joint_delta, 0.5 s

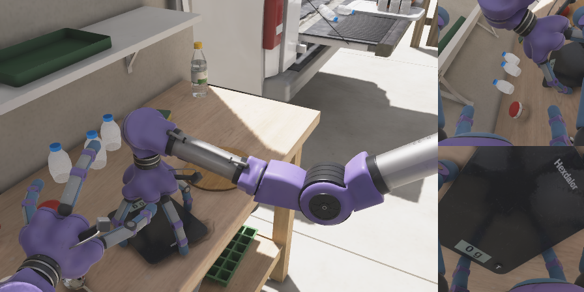R joints 47 -9 58 43 -133 -11, 724 -163 898, 0 0 -100, 42 91 0, 168, tips 0 -98 179, 119 0 174, 0 90 179, -118 0 174. L joints 32 1 78 109 -91 40, 727 15 1109, 28 -96 -7, -95 -27 -15, 195, tips 0 110 179, 110 0 179, 0 -110 179, -110 0 179. Camera 255 466 1608, 36 -77 -54, -91 -42 -1

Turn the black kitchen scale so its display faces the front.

R500500500499500512481t500514503i470500509m500471500r530500509
